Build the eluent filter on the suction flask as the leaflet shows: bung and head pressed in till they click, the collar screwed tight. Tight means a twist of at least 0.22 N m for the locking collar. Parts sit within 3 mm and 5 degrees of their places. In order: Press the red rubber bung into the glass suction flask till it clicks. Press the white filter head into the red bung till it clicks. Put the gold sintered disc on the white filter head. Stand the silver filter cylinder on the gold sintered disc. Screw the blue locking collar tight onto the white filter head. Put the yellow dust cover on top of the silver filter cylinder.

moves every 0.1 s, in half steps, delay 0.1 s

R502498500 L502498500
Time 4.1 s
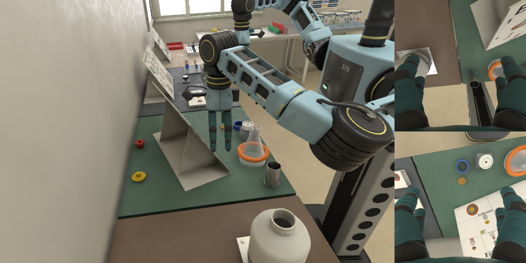C533 R541576493500600500498500400112t519434631i519566631m481566631r481434631e605524536 L510588380500600500502500600111t519566631i519434631m481434631r481566631e561560330

R502494500 L502494500
R502480500e498480498 L502480500e498482502
R502462500e498462498 L502462500e498464502
R504444499e498448498 L504444499e498448502
R504436499e497442496 L504436499e498442502
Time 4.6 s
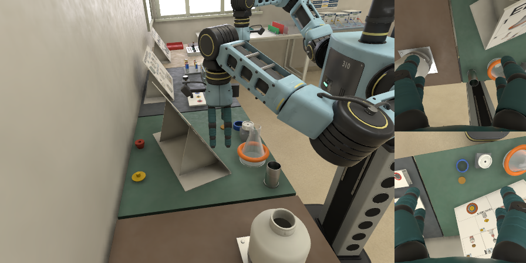C533 R541572493500600500498500400112t519434631i519566631m481566631r481434631e605522536 L510584380500600500502500600111t519566631i519434631m481434631r481566631e561558330

R504436499e497442496 L504436499e498442502
R502444500e498444498 L502444500e498446502
R502460498e496452501 L502462500e500456498
hold
L502492498
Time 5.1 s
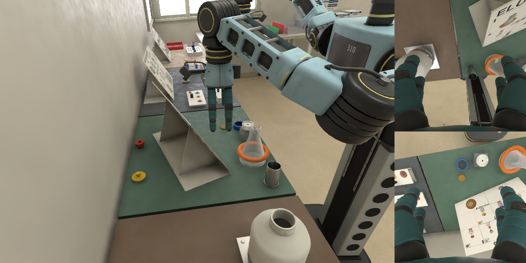C533 R541561493500600500498500400112t519434631i519566631m481566631r481434631e605510536 L511573380500600500502500600111t519566631i519434631m481434631r481566631e561546330

R502498500
hold
hold
hold
B501498504
B502495512
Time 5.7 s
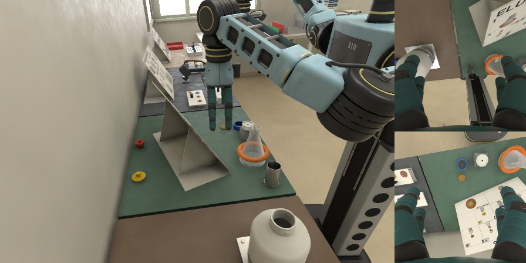C533 R541561493500600500498500400112t519434631i519566631m481566631r481434631e605509536 L510573380500600500502500600111t519566631i519434631m481434631r481566631e561545330

B503491522
B505487531
B507483539
B508479547
B509476554
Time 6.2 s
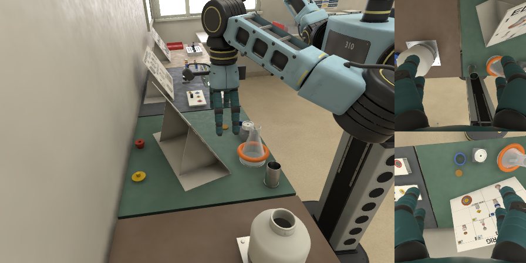C533 R533561489500600500507500400112t519434631i519566631m481566631r481434631e592509538 L513573374500600500492500600111t519566631i519434631m481434631r481566631e568545329

B510474561
B512472567
B513470571
B514468575
B514467578
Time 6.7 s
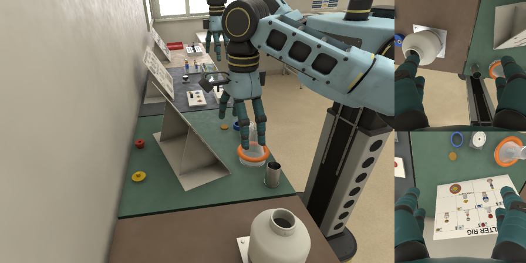C533 R516561479500600500528500404112t519434631i519566631m481566631r481434631e560509538 L521572361500600500471500596111t519566631i519434631m481434631r481566631e587545329

B514466580
B514466580
B515466579
B515467577
B514468575
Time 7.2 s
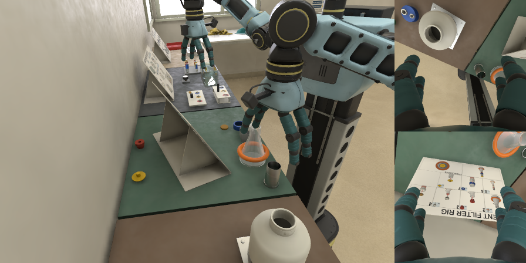C533 R495561455500600500558500419112t519434631i519566631m481566631r481434631e520509528 L538572346500600500442500581111t519566631i519434631m481434631r481566631e608545336

B512470571
B511472566
B511475560
B510477554
B508480547
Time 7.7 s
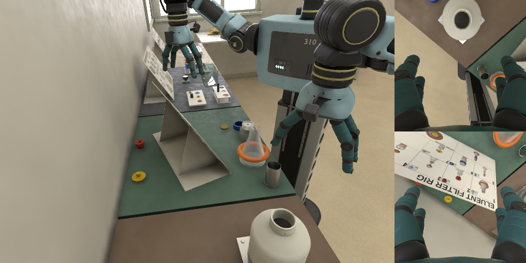C533 R484561432500600500577500437112t519434631i519566631m481566631r481434631e489509509 L554572338500600500422500563111t519566631i519434631m481434631r481566631e625545347

B506484538
B504487529
B503491521
B502495512
hold
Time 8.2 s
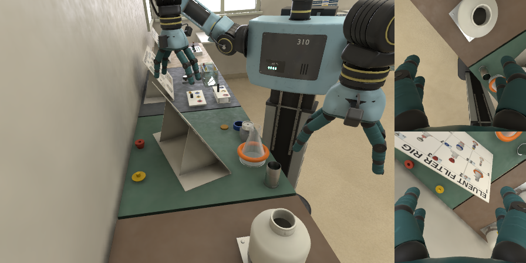C533 R481561420500600500585500447112t519434631i519566631m481566631r481434631e476509496 L563573336500600500415500553111t519566631i519434631m481434631r481566631e632545354

hold
hold
hold
hold
R480514517498512500500t500504500i500496500m500496500r500504500
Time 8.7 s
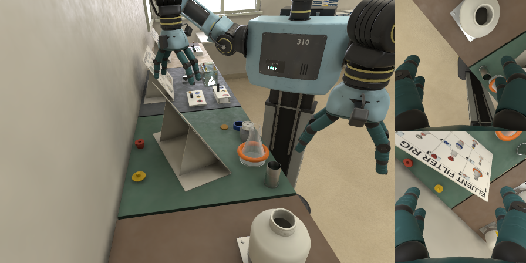C533 R481561419500600500586500448112t519434631i519566631m481566631r481434631e475509495 L564573336500600500414500551111t519566631i519434631m481434631r481566631e633545355

R458528534498522500500t500512500i500488500m500488500r500512500
R437542552498534502500t500512500
R424550559498540502500t500511500i500489500m500489500r500511500
R418554564497544505500t500511499i500490499m500490499r500510499
R416556565497544505500t500511500i500489500m500489500r500511500
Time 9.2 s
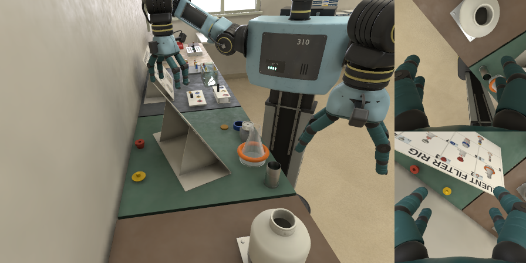C533 R474566424500600499578500438094t519446631i519555632m481555632r481445632e472516503 L564573336500600500414500551111t519566631i519434631m481434631r481566631e633545355

R416556565499544504500t500511500i500489500m500489500r500511500
R418558564499544504500t500511500i500488500m500488500r500512500
R420558562499544506500t500505500i500490500m500490500r500510500e480690517
R422562560499544506500t500504500i500496500m500496500r500504500e492694503
R422566562501546506500i500499500m500499500r500501500e511652506
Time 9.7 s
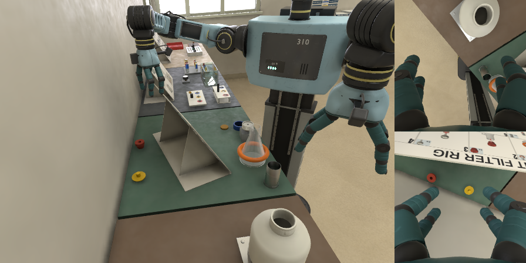C533 R454578439497600496553498415060t519463631i519539631m481539631r481461631e468544514 L564573336500600500414500551111t519566631i519434631m481434631r481566631e633545355

R421568568503548506500t500508499i500490499m500490499r500510499e523590521
R423566568503548506500t500501500i500499500m500499500r500501500e524546529
R427566565503546506500t500507499i500488498m500488498r500512498e523520533
R437562554503540506500t500497500i500503500m500503500r500497500e518512526
R453554539503534506500i500503500m500503500r500497500e515512520
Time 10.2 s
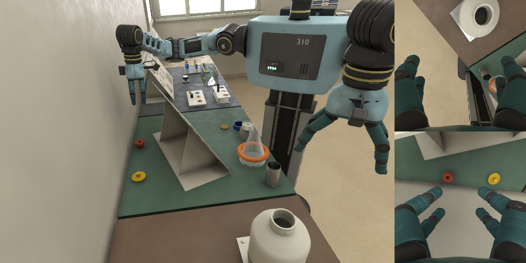C533 R437592451494600497523499403049t519467631i519532631m481532631r481468631e471566517 L564573336500600500414500551111t519566631i519434631m481434631r481566631e633545355

R471536524
hold
R497506507500504502500
R502500502
hold
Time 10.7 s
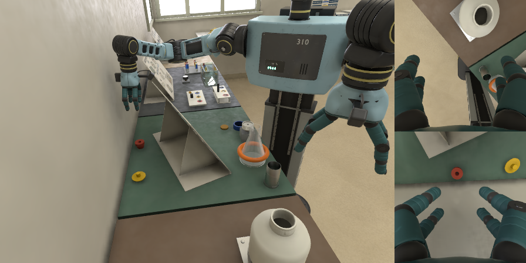C533 R431600456492600499508500400054t519465631i519535631m481535631r481465631e473568519 L563573336500600500414500551111t519566631i519434631m481434631r481566631e633545355

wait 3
R504496501
hold
R504496501
hold
hold
R507502479
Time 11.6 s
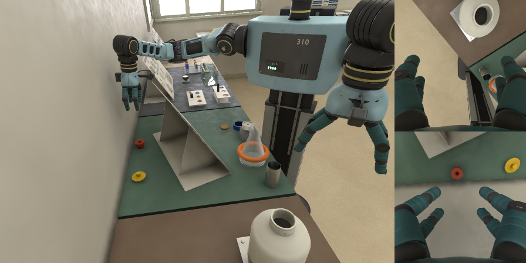C533 R431600456492600499508500400054t519465631i519535631m481535631r481465631e473568519 L564573336500600500414500551111t519566631i519434631m481434631r481566631e633545355

R510506454
R514512431
R515514419
R516514415498500498500
R515514419e476352435
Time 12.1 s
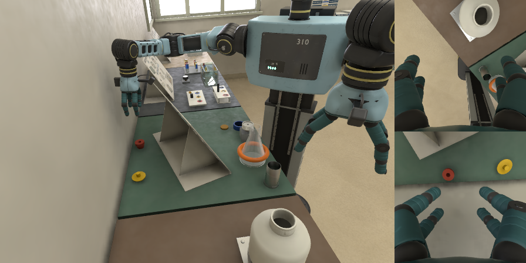C533 R432602446492600500508501400054t519465631i519535631m481535631r481465631e469557515 L563573336500600500414500551111t519566631i519434631m481434631r481566631e633545355

R514512429e484386430
R512510442
R510506460498500498500
hold
hold
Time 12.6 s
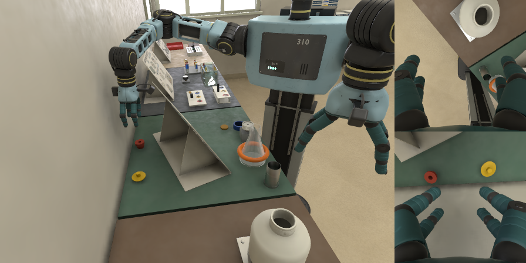C533 R434604432492600500507501400054t519465631i519535631m481535631r481465631e465535503 L564573336500600500414500551111t519566631i519434631m481434631r481566631e633545355

hold
hold
hold
Re503484493
Re508460483
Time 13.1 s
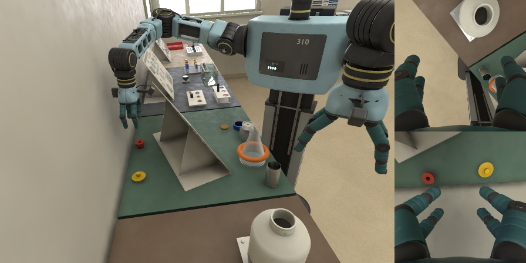C533 R435605431493600499508500400054t519465631i519535631m481535631r481465631e465534502 L564573336500600500414500551111t519566631i519434631m481434631r481566631e633545355

Re514432472
R502498502e520416459
Re527410450
Re534412441
Re539416434
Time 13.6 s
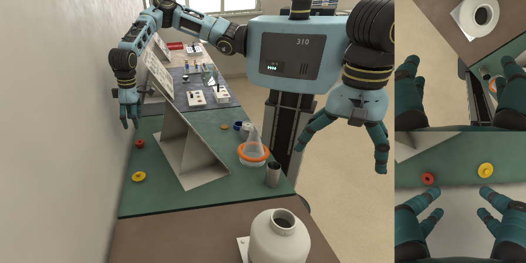C533 R435605431493600499508500400054t519465631i519535631m481535631r481465631e468521497 L564573336500600500414500551111t519566631i519434631m481434631r481566631e633545355

Re532438443
hold
hold
hold
hold
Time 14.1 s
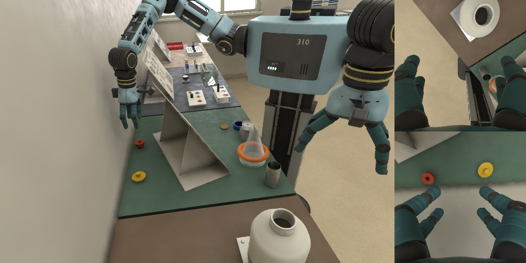C533 R435605431493600499507500400054t519465631i519535631m481535631r481465631e474510488 L564573336500600500414500551111t519566631i519434631m481434631r481566631e633545355

hold
hold
R499518520e490516516
R494540539500500502500e484528529
R488562558498498502500e482532533
R485574567499498504500e484532529
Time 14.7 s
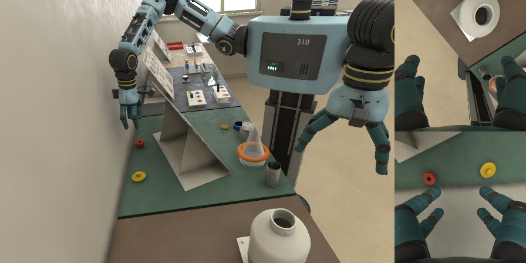C533 R434607434492600500508500400054t519465631i519535631m481535631r481465631e473512490 L564573335500600500414500551111t519566631i519434631m481434631r481566631e633545355

R486580571e485530524
R486580571501500504500
R488580568501500504500
R487580566501498504500
R490576558501498504500
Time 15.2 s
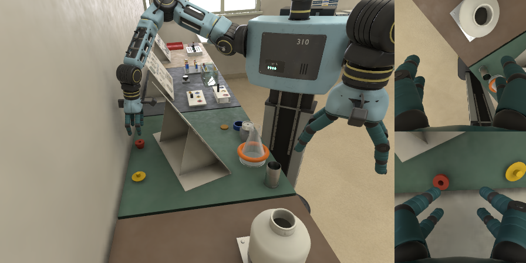C533 R430624448490600499508500400054t519465631i519535631m481535631r481465631e469518496 L564573336500600500414500551111t519566631i519434631m481434631r481566631e633545355

R491572552e486532500
R494564541501500504500e485532496
R495556533e487530496
R499536520
R500518512498500502500
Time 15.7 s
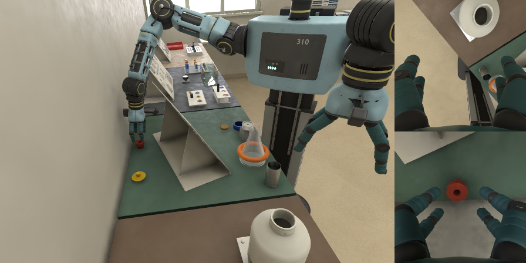C533 R428639458489599499509500400054t519465631i519535631m481535631r481465631e466526497 L563573336500600500414500551111t519566631i519434631m481434631r481566631e633545355

hold
hold
hold
R498514498
R493530497
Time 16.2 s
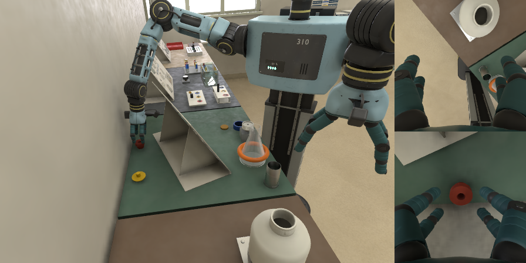C533 R428641459488599498509499400054t519465631i519535631m481535631r481465631e466527497 L564573336500600500414500551111t519566631i519434631m481434631r481566631e633545355

R493538497
R496534501
hold
R502508502
hold
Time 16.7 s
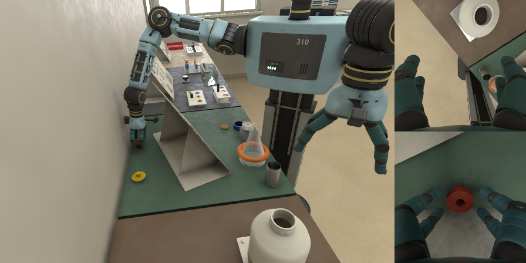C533 R426648459488599499509500400054t519465631i519535631m481535631r481465631e464533496 L563573336500600500414500551111t519566631i519434631m481434631r481566631e633545355

hold
hold
Rt500506500i500494500m500494500r500506500
Rt500512500i500488500m500488500r500512500
Rt500512500i500488500m500488500r500512500
Rt500512500i500488500m500488500r500512500
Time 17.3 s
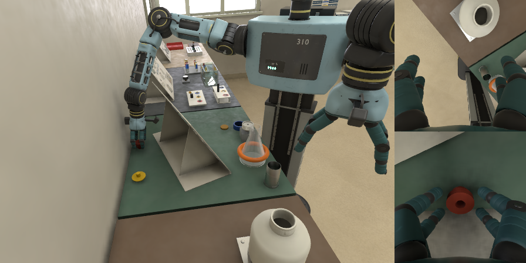C533 R426648459488599498509499400045t519470631i519531631m481531631r481469631e464533496 L563573336500600500414500551111t519566631i519434631m481434631r481566631e633545355

Rt500511500i500488500m500488500r500512500
Rt500502500i500495499m500495499r500505499
Rt500511496i500482493m500482493r500517493
Rt500521490i500468483m500468483r500530484
Rt500520490i500470484m500471485r500528485
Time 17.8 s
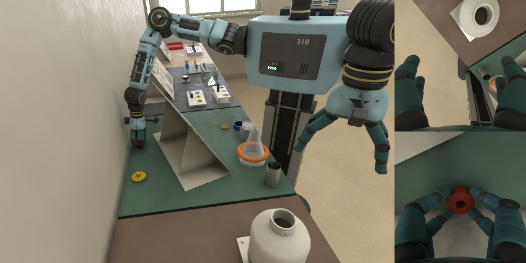C533 R426648459488599498509499400024t519480631i519520631m481519631r481481631e464533496 L564573336500600500414500551111t519566631i519434631m481434631r481566631e633545355

Rt500516492i500472485m500476487
R504494499t499512494i500472485m500480489r500528485
R505474495t499512495i500471485
R506448487e509464495
R512418472
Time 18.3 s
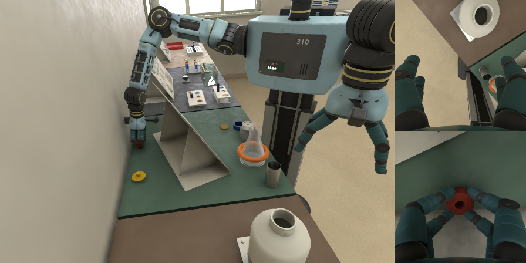C533 R426647458488599498509499400016t520486628i519518630m481513629r481483630e464533496 L563573336500600500414500551111t519566631i519434631m481434631r481566631e633545355

R518396457t499515494i500470484m500477488r500529485
R520382445t499518491i500466480m500473484r500533481
R522376440t498520490i500463477m500469481r500536478e529434494
R524372440t498522488i500462475m500467479r500537476
R524370442
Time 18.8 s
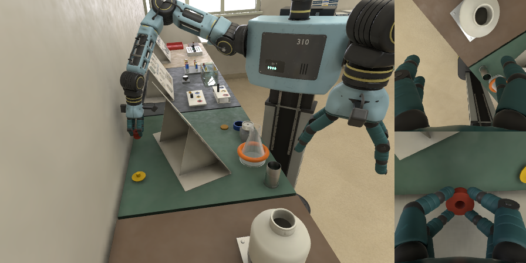C533 R429627449487599498509499400016t520485629i519517630m481514629r481483630e469519496 L564573336500600500414500551111t519566631i519434631m481434631r481566631e633545355

R525366446
R523364452e535452501
R524362458e535456503
R525362464e526472512
R534364469e523480521
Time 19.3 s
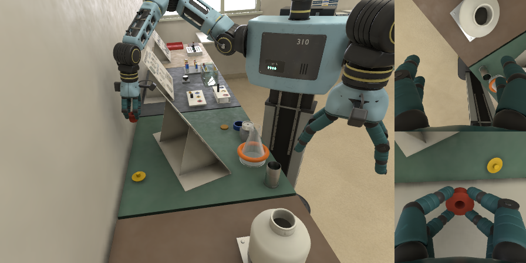C533 R433603439487599498509499400017t520484629i519517630m481515629r481483630e476508497 L564573336500600500414500551111t519566631i519434631m481434631r481566631e633545355

R545370475e516490528
R572388482e520488527
R599408486e517494532
R620436491e520492529
R628460494502500500500
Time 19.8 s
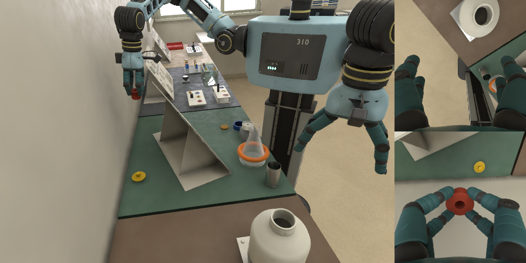C533 R445575433487599498509499400016t520484629i519517630m481515629r481483630e481505504 L563573336500600500414500551111t519566631i519434631m481434631r481566631e633545355

R615480498e514494516
R591492499e500506512
R557498502
R529500502
Ri501463475m501467479r501537476
